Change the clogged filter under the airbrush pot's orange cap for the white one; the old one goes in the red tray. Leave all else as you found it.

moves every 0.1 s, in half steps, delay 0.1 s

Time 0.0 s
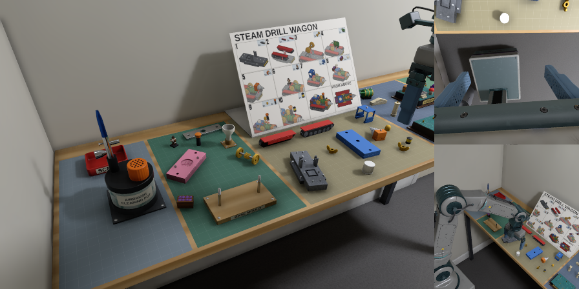C533 R598570376500600499588500547110e609468300

hold
B502500503
B507500512
B514500526
B521501540
R497500501 B528501551
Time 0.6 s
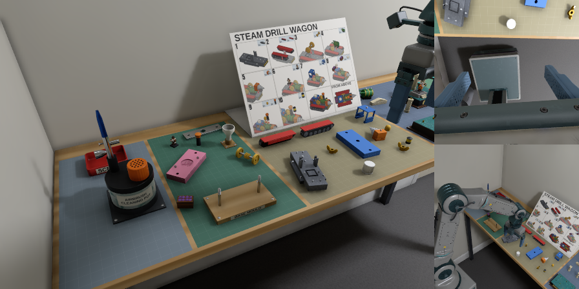C533 R591570378500600499586500551110e607468302

B534502560
R497500501 B538502567
B541503574
R498500499 B543503577
B545504580
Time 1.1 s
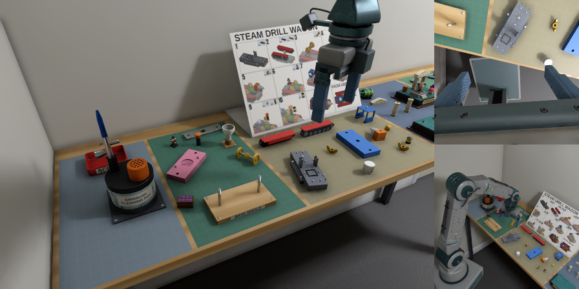C533 R553570382500600499571500570110e588468312

B545504579
B543503577
B540503570
B537503564
B533502557
